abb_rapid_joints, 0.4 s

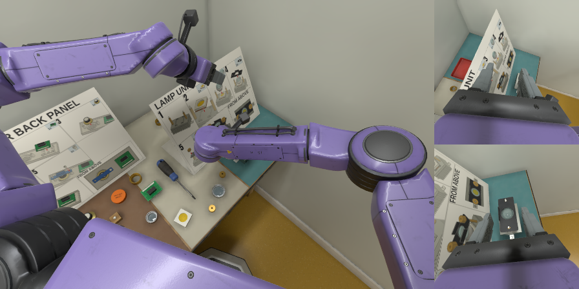R joints 93 -7 67 86 12 116 86, 524 57 132, 70 -34 -62, -43 -90 0, 62. L joints 125 64 68 125 55 67 34, 549 183 336, 71 -21 -67, -28 -96 0, 56. Torso joints 820. Base. Head 18 56. Camera 118 24 674, 53 17 -83, 31 -95 0
T_ROB_R: MoveAbsJ [93.4,-7.1,67.0,85.8,12.3,116.1,85.6], vmax, fine, tool0;
T_ROB_R: g_MoveTo 62.0;
T_ROB_L: MoveAbsJ [125.5,63.9,68.5,124.7,54.5,66.6,34.1], vmax, fine, tool0;
T_ROB_L: g_MoveTo 55.7;
Set_torso [820.3];
Set_base [0.0,0.0,0.0];
Set_head [18.1,55.9];

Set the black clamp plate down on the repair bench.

T_ROB_R: MoveAbsJ [92.2,-7.6,67.6,83.9,12.9,115.2,85.4], vmax, fine, tool0;
T_ROB_L: MoveAbsJ [125.5,64.1,68.6,124.6,54.4,66.2,34.1], vmax, fine, tool0;
